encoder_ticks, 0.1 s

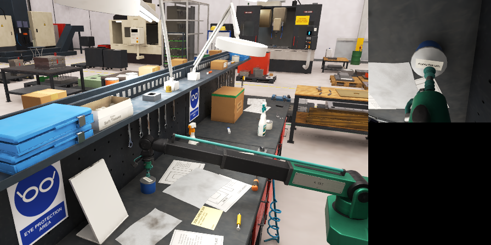R joints -16 100 297 264 0 -100 -73, 1034 289 84, 0 0 -100, 100 -1 0, 40. Torso joints 491. Camera 338 1439 837, 37 -87 -32, -92 -39 1
1861,3183,297,264,2046,912,1215,40,491

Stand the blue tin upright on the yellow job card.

1860,3176,295,263,2046,919,1216,0,491
